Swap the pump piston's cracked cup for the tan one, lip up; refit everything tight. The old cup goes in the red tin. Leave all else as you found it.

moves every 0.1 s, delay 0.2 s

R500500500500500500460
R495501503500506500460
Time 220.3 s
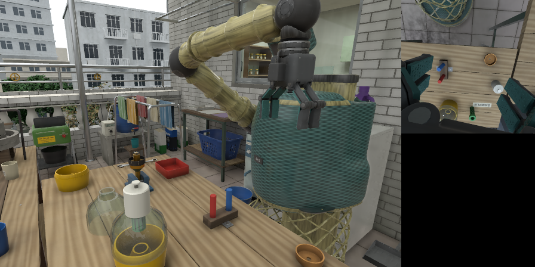C514 R547527380499600500536500407112e484489480

R486503507500516499460
R474505514500529499463
R464507519500542500500
R459508522501549500500
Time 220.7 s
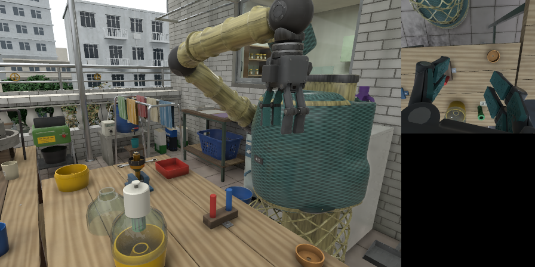C514 R543528382500600500521500402064e482488483

R457509522500551500500
R456509522500551500500
R455508523500552500500
R456508524501552500500
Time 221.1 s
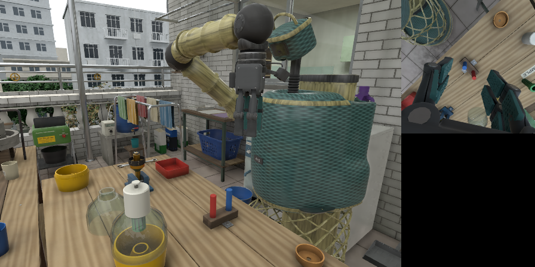C514 R525532392500600500451500413062e477482499

R456509523501551500500
R456509522501551500500
R456509522501551501500
R457509523500552501500
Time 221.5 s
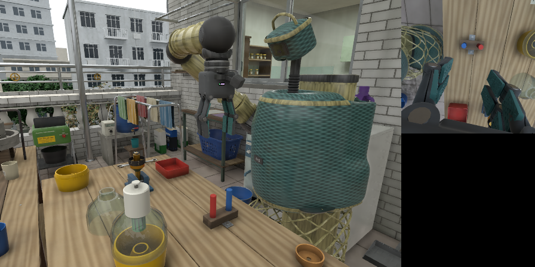C514 R506535402501600500404501471062e476475516

R457508523500552501500
R456508523500552500500
R456509522501551500500
R456510522501551501500
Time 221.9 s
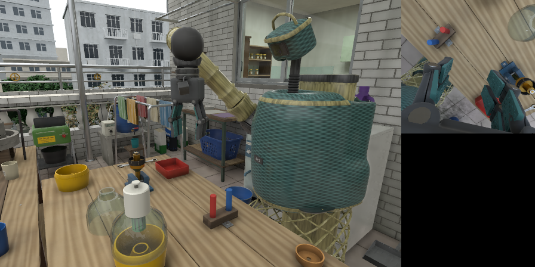C514 R487539412500600500411500547062e479469529

R456509522501551501500e516484514
R457508523501551501500
R457508522500552501500
R457509522500551501500
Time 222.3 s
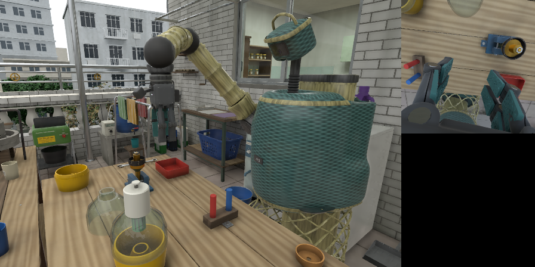C514 R468543422501600500468500595062e484463537

R458509522501548501500
R465507517501540501500e503497502
R476505512501529500500e493505506
R486503507500517500500e493505505
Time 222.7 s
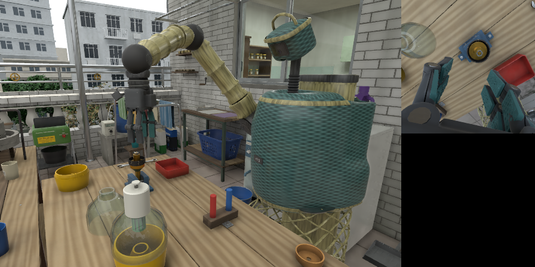C514 R450547432500600500540500592062e489459540

R495501503500507501500e498502502
Re501500500
hold
R500501500500500500462
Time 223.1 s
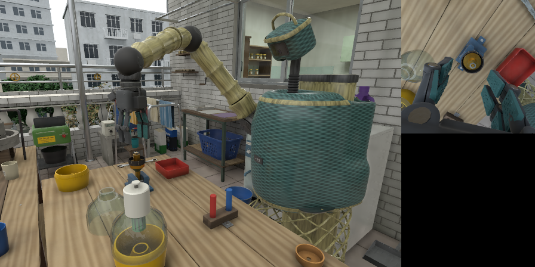C514 R445548434500600500559500581062e487460542

R500503501500506500500
R500507502500517500500
R500512503500529500500
R500516505500538500500e510492492
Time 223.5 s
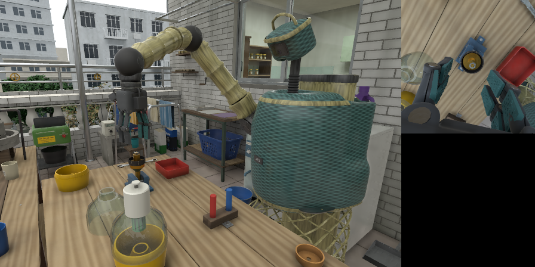C514 R445549434500600500564500576062e488460542

R499517505501542500500e506495494
R499517506501541500500e508494491
R500516504500530500500e510494490
R501514501500516500476
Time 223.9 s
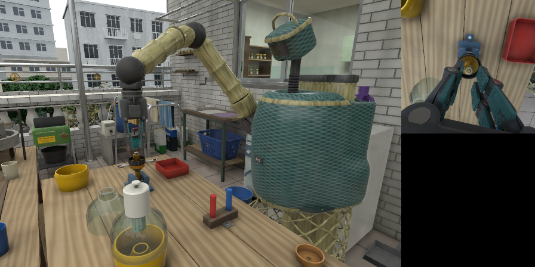C514 R445556436500600500595500530024e491457539

R500510501
R499505500500501500500
hold
R501500501
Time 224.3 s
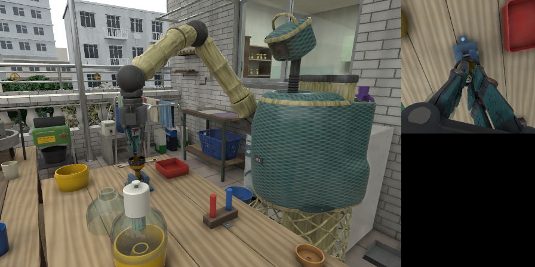C514 R444561437500600500600500509008e494456535

hold
hold
R501500500500477500500
R501500500500454500500
R500500500500444500500
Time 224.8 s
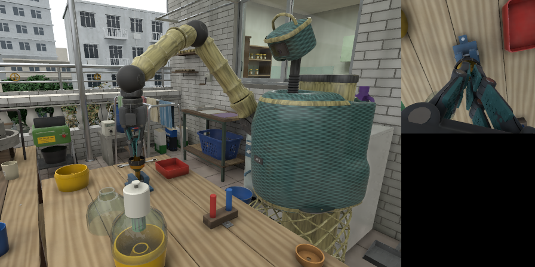C514 R444561437500600500600500509006e494456535

R501499500500444499500
R501499500499444499500
R501499500499444499500
R501499500499444499500
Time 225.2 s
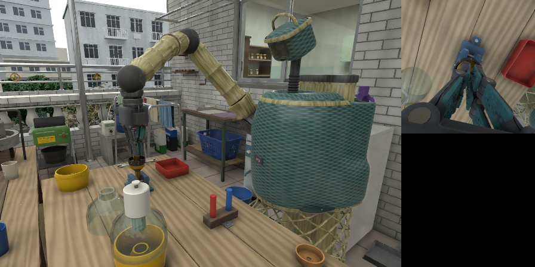C514 R444561437499600501568500573006e483464543

R501499500499444499500
R501499500499444499500
R501499500499445499500
R501499500500445499500
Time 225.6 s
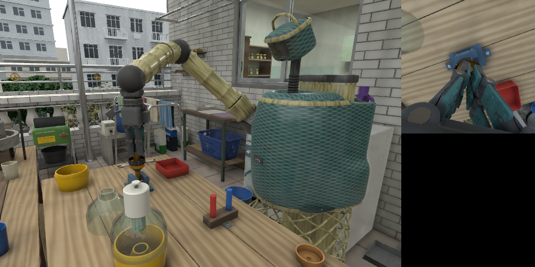C514 R444561437499600500493500600006e472475550

R501499500500445500500
R501499500499445499500
R501499500499445499500
R501499500499445500500
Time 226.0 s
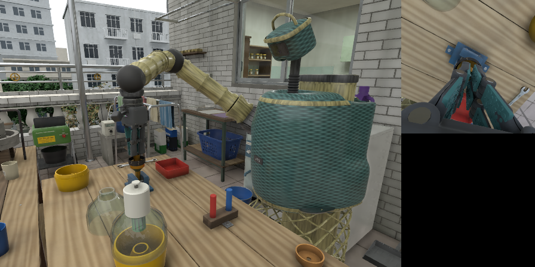C514 R444561437499600501422499562006e464486554

R501498500500444500500
R501498500500444500500
R501498500499445500500
R501498500499445499500
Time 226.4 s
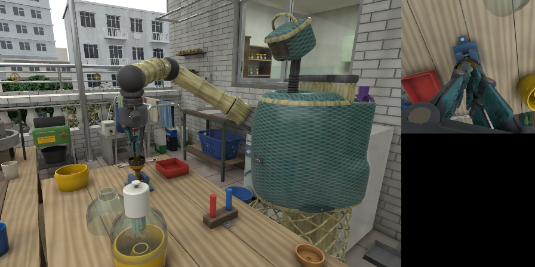C514 R444561437500600500401500485006e458495556

R501498500500445499500
R501498500500446500500
R501498500500447500500
R501498500500447500500
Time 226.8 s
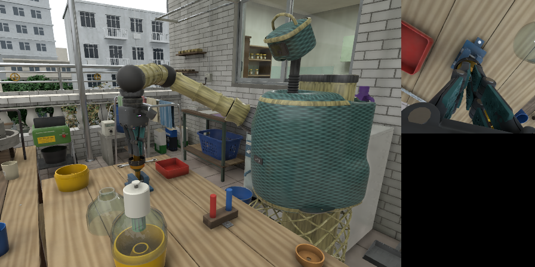C514 R444561437500600500443500418006e454504556

R501498500500449500500
R501498500500465500500
R501498500500485500500
hold
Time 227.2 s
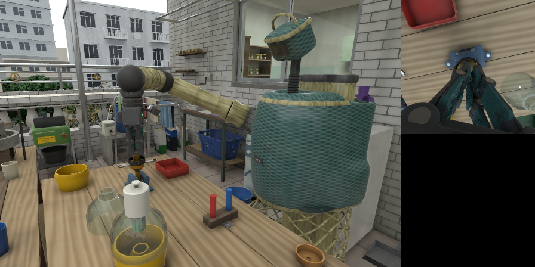C514 R444561437500600500517500401006e451510556

hold
R501499500500501500516
R500500500500504500500
R500500500500522500500
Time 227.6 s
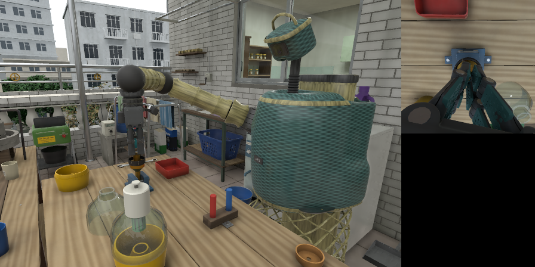C514 R444561437500600500530500405006e451511556

R500500500500543499500
R501500500500552500500e505488501
R501500499500554500500
R500501500500554500500
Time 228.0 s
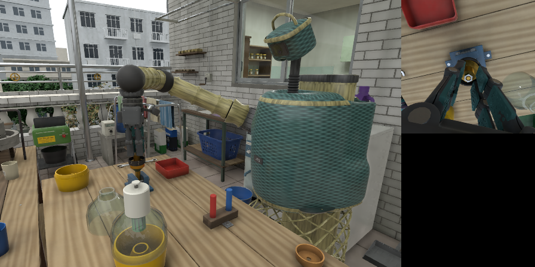C514 R444561437500600500498500400022e452508557

R500500500500554500500
R501499500500554500500
R500499500500554500500
R500499500500555500500
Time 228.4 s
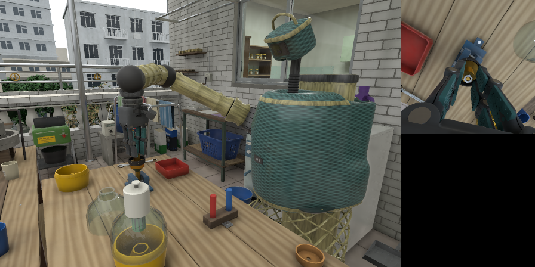C514 R444561437500600500427500432022e455502556

R500499500500554500500
R501500499500554500500
R501500500501554500500
R500499500501554500500
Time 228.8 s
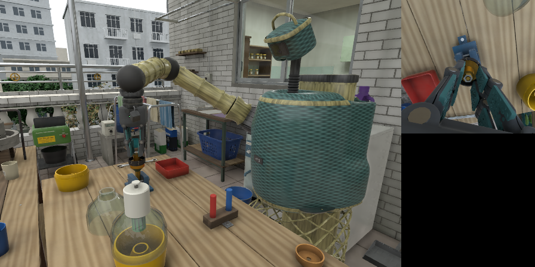C514 R444561437500600500400500506022e460493556

R500499500500554500500
R500500500500554500500
R500500500500554500500
R501499499500555500500
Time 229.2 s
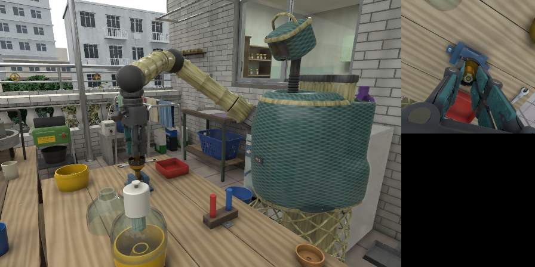C514 R444561437500600500435500576022e466483553

R501499500500554500500
R500499500501554500500
R500500500501554500500
R500500499501554501500
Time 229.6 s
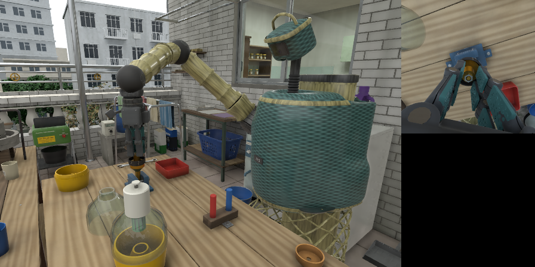C514 R445561437500600500509500600022e474473549

R500499500500554501500
R501499500500554500500
R501500500500554500500
R500500500501554500500
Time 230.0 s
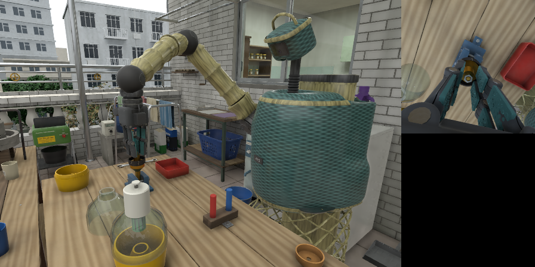C514 R444561437500600500578500562022e484463542

R500499500501550500500
R500499500500532500500
R500500500500513500500
hold
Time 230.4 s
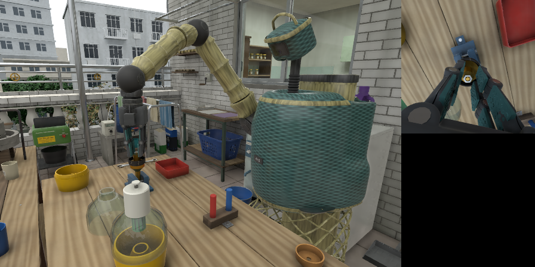C514 R445561437500600500599500489022e496454533

hold
R500499499500500500478
hold
R500500500
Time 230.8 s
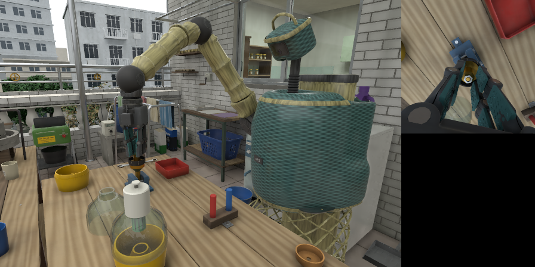C514 R445561437500600500597500478022e498453531

hold
hold
hold
R501500500500477500500
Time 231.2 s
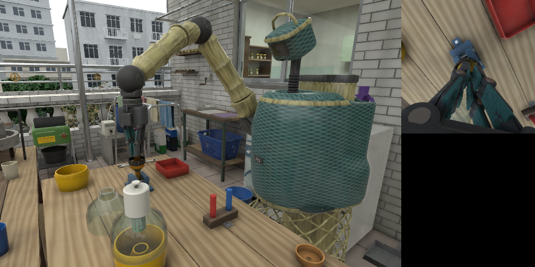C514 R444561437500600500597500477007e498453531

R501500500500455500500
R501499500499446500500
R501499500499445500500
R501499500499445499500
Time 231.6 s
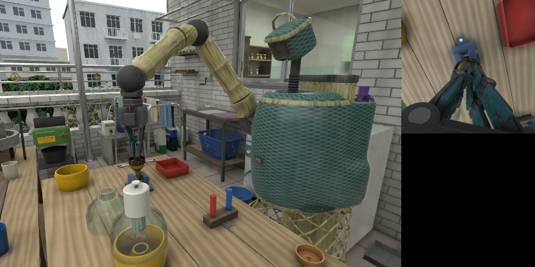C514 R444561437500600501600500509006e493456535

R501499500499446499500
R501499500499446499500
R501499500499445499500
R501499500499446499500
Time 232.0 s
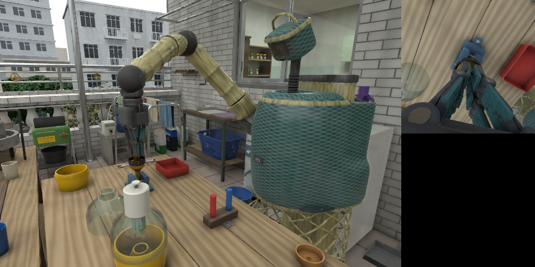C514 R444561437499600500562500578006e481466545

R501499500500446499500
R501499500500446499500
R501499500499445499500
R501499500499446499500
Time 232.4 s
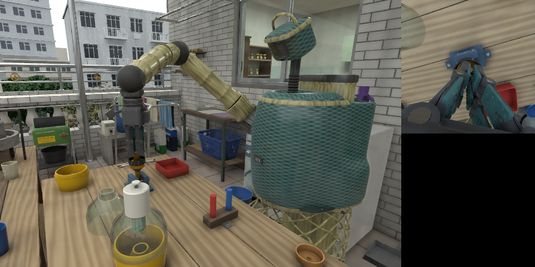C514 R444561437499600500487499599006e471477551

R501499500499446499500
R501499500500446500500
R501499500500446500500
R501499500499446499500
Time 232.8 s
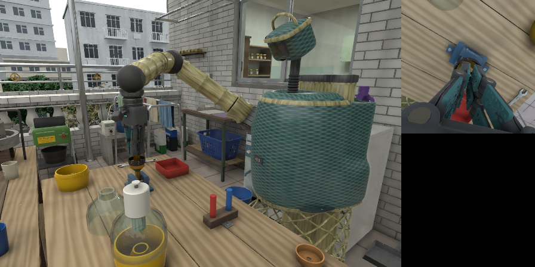C514 R444561437500600500419500559006e463487554

R501499500499446499500
R501499500500446500500
R501499500500445500500
R501499500499445500500
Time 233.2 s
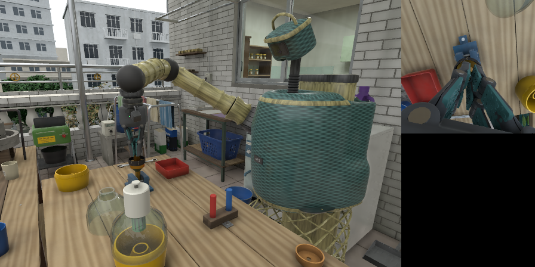C514 R444561437500600500401500483006e458496556

R500499500499446500500
R500499500500446500500
R500499500500446500500
R500499500500446499500
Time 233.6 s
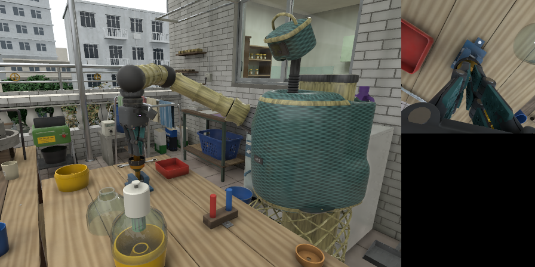C514 R444561437500600500444500417006e454504557

R500499500500449499500
R500499500499468500500
R501499500499488500500
hold
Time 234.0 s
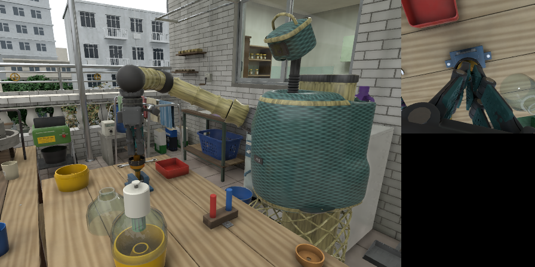C514 R444561437500600500519500402006e451511556

hold
R500499500500500500516
R500500500500504500500
R501500500500523500500e501497500
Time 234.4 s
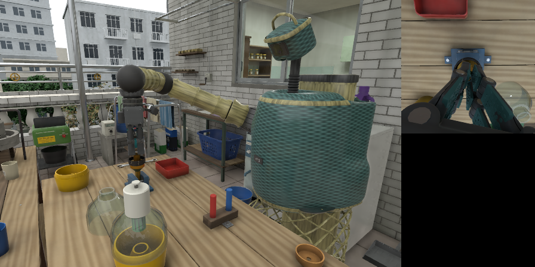C514 R444561437500600500530500405006e450512557

R501500499500543500500
R501500499500552500500
R500500500500554500500
R500500500500554499500
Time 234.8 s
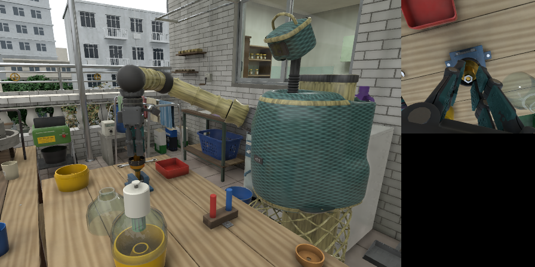C514 R444561437500600500498500400022e451510557

R500499500500554499500
R500499500501554500500
R500499500501554500500
R501500500500554500500
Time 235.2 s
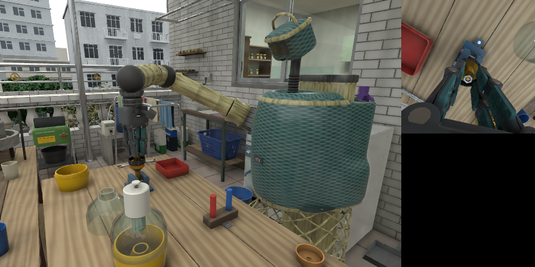C514 R444561437500600500427500432022e455502556

R500500500500555500500
R501499500500554500500e511482497
R501499499500554500500
R500499500500554500500
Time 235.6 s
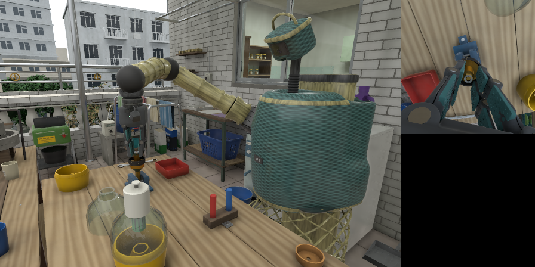C514 R444561437500600500400500505022e459493555

R500499500501554500500
R501499500501554500500
R500500499501554500500
R500499500500554501500
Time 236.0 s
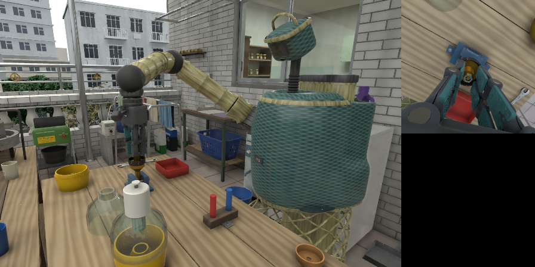C514 R444561437500600500435500576022e465485553

R500499500500555501500
R501499500500554500500
R501500499500554500500
R500500500501554500500
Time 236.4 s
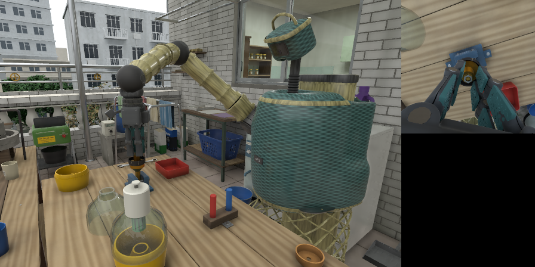C514 R444561437500600500510500600022e473474550

R500499500501554500500
R500499500500554500500
R500500500500554500500
R501500500501554500500
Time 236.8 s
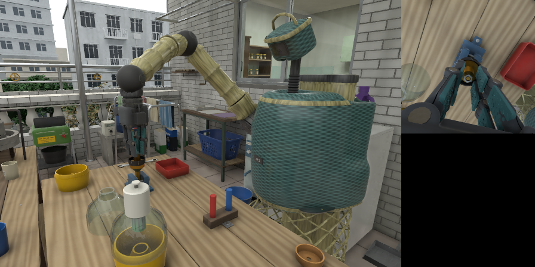C514 R445561437500600500578500562022e483464543

R501499499501551500500
R500499499500532501500
R499499501500512501500
hold
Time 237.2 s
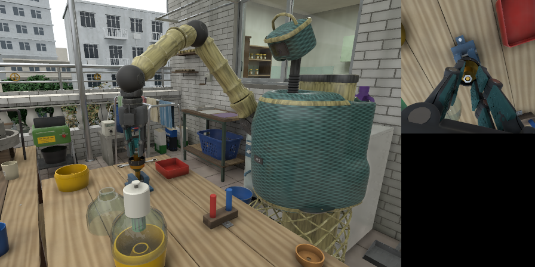C514 R445561437501600500599499488022e495455534

R500500500
R501500499500500500478
hold
hold
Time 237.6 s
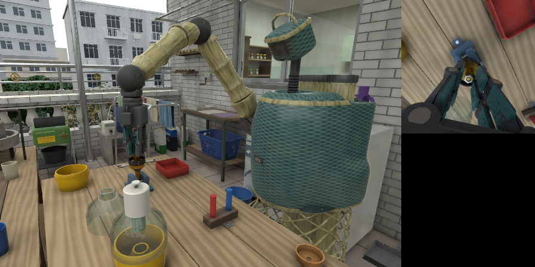C514 R444561437500600500597500478022e497453532

hold
hold
hold
R500500500500477500500
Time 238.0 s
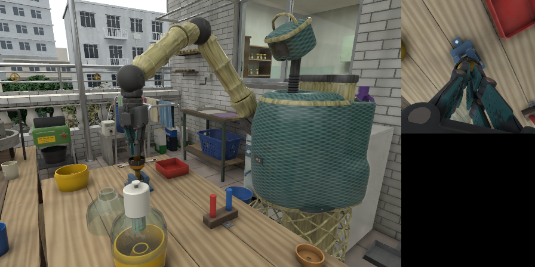C514 R444561437500600500597500478006e497453532

R501500500500455500500
R500500500500446499500
R501499500500445499500
R501499500499445499500
